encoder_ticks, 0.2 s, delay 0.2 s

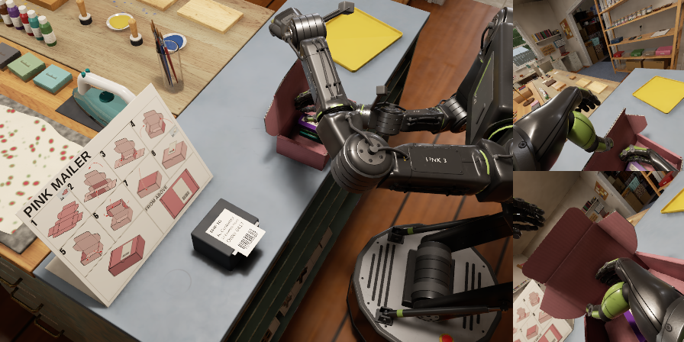R joints 4 6 -41 116 -58 -53 145, 498 -24 965, 83 56 -4, 56 -83 -1, 52, tips 15 14 124, 21 80 126, 4 80 125, -13 81 122, -28 83 110. L joints 102 25 -82 83 104 -51 18, 533 -56 1158, -7 -39 -92, -68 70 -24, 70, tips 15 -4 124, 21 -89 125, 4 -89 126, -12 -90 122, -27 -90 109. Torso joints 409. Base. Camera 341 941 1955, 18 -59 -79, -96 -28 -1
2099,2111,1580,3365,1387,1444,3698,52,15,14,124,21,80,126,4,80,125,-13,81,122,-28,83,110,3209,2334,1118,2997,3227,1472,2249,70,15,-4,124,21,-89,125,4,-89,126,-12,-90,122,-27,-90,109,409,0,0,2048

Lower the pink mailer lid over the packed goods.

2089,2111,1582,3346,1335,1468,3754,52,15,14,124,21,81,126,4,82,125,-13,81,122,-27,83,110,3172,2263,1142,2844,3247,1452,2140,70,15,-4,124,21,-89,126,4,-90,126,-12,-90,122,-27,-92,109,409,0,0,2048
